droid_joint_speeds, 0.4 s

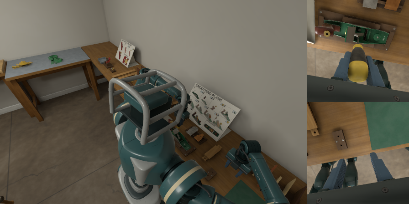R joints 87 67 -80 123 -86 96 -124, 369 -266 1068, -1 1 -100, 1 -100 -1, 50. L joints 109 42 -107 121 -79 80 75, 372 139 1060, 0 1 -100, -2 -100 -1, 29. Torso joints 469. Base. Camera -167 -328 1826, 43 63 -65, 83 -56 0

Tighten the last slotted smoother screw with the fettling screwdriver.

[0.00, 0.00, 0.00, 0.00, 0.00, 0.00, 0.00, 0.55, -0.02, 0.00, 0.03, 0.01, -0.03, 0.02, -0.39, 0.99, 0.000, 0.000, 0.000, 0.000]
